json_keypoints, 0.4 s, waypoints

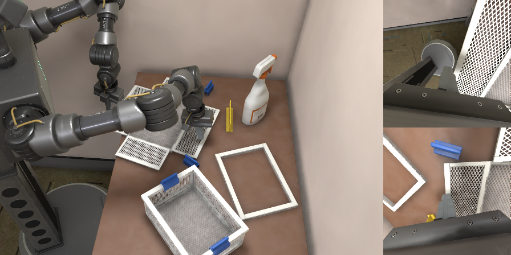R 623 -224 65, 12 -11 -99, -83 53 -16, 0. L 331 62 49, -13 11 -99, 72 -68 -17, 0. Base. Camera 251 -1039 1166, 24 60 -76, 93 -37 1
{"right": {"points": [607.8, -211.7, 183.4, 630.9, -229.8, 66.6, 614.3, -219.1, 63.4]}, "left": {"points": [346.6, 48.2, 166.9, 338.6, 55.2, 46.9, 324.3, 68.7, 50.3]}, "base": [0.0, 0.0, 0.000]}

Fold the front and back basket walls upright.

{"right": {"points": [634.2, -224.4, 167.5, 656.1, -245.6, 51.0, 641.8, -232.0, 47.6]}, "left": {"points": [346.5, 48.1, 167.2, 338.8, 55.2, 47.2, 324.6, 68.9, 50.6]}, "base": [0.2, 0.0, 0.001]}
